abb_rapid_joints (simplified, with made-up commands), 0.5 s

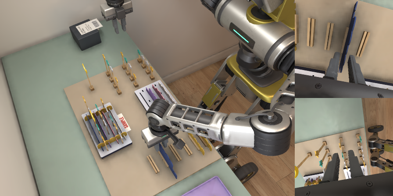R joints 135 69 -124 104 -73 95 -58, 398 -361 216, 0 0 -100, -100 1 0, 20. L joints 103 25 -114 88 -77 72 -32, 484 107 72, 0 0 -100, 100 -1 0, 20. Torso joints 379. Base. Camera 684 481 920, -24 -55 -80, -88 47 -6
T_ROB_R: MoveAbsJ [135.4,69.0,-123.9,104.1,-73.0,95.2,-58.4], v10, fine, tool0;
T_ROB_R: g_MoveTo 20.4;
T_ROB_L: MoveAbsJ [102.8,24.8,-114.5,87.7,-77.0,71.8,-32.1], v10, fine, tool0;
T_ROB_L: g_MoveTo 19.6;
Set_torso [378.9];
Set_base [0.0,0.0,0.0];

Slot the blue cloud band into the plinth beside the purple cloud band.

T_ROB_L: MoveAbsJ [103.2,24.9,-114.2,87.8,-76.7,72.3,-32.1], v10, fine, tool0;
T_ROB_L: g_MoveTo 0.0;
